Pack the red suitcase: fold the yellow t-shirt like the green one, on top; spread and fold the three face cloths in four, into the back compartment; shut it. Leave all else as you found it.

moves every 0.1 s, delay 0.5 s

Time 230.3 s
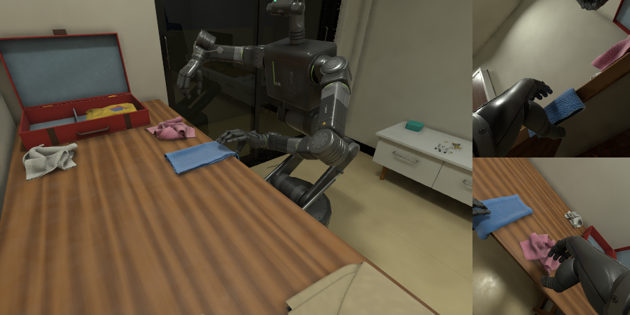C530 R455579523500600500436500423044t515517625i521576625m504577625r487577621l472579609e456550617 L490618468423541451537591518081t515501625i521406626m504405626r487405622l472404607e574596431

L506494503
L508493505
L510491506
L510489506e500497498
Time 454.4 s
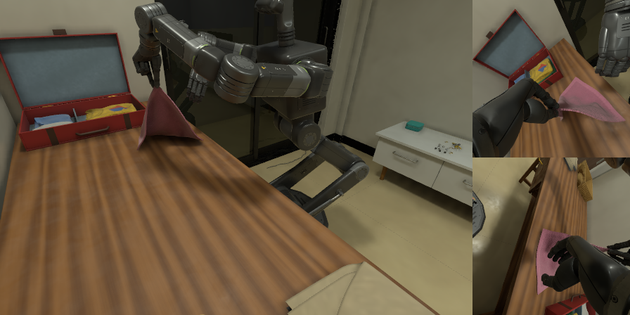C530 R460582515460592508517516403036t515521624i521573625m504572625r488573622l473575609e461539610 L431556474503600496559495419000t514463626i523451625m507447627r490457556l478458551e501538416

R509510488503495505500 L501495500
R505505495
R502501499500499501500
hold
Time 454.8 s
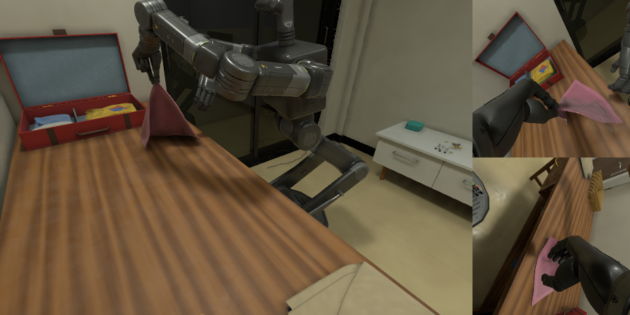C530 R466588507449586508526524406036t515521624i521573625m504572625r488573622l473575609e455538597 L431553474503600496559495419000t514463626i523451625m507447627r490457556l478458551e501537417

L502499501
R501499500
hold
hold
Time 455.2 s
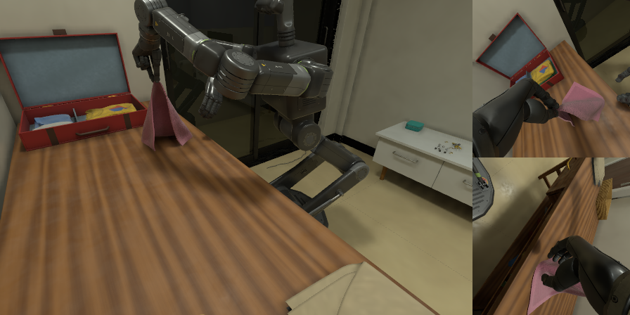C530 R469593501443582507531530410036t515521624i521573625m504572625r488573622l473575609e452538587 L432551474503600496559495419000t514463626i523451625m507447627r490457556l478458551e501536417

hold
hold
hold
hold
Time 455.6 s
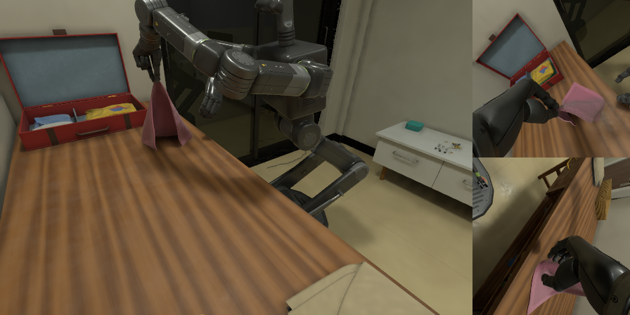C530 R469593502442581506531529410036t515521624i521573625m504572625r488573622l473575609e453538588 L432551474503600496559495419000t514463626i523451625m507447627r490457556l478458551e501536417

hold
hold
hold
hold
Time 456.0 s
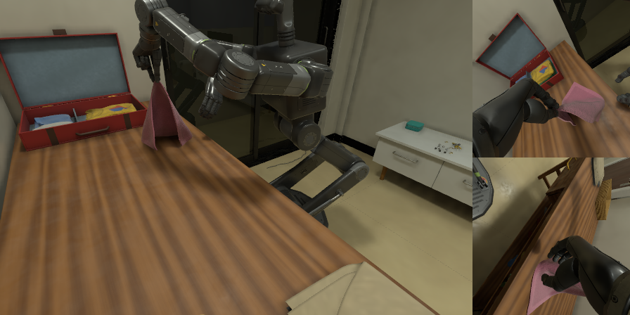C530 R469593501442581506531529410036t515521624i521573625m504572625r488573622l473575609e453538588 L432551474503600496559495419000t514463626i523451625m507447627r490457556l478458551e501536417

hold
R500498500 L501492498500499500500
R499497500 L500485497499498499500
R498495500498500501500 L500476495499496499500e501482506
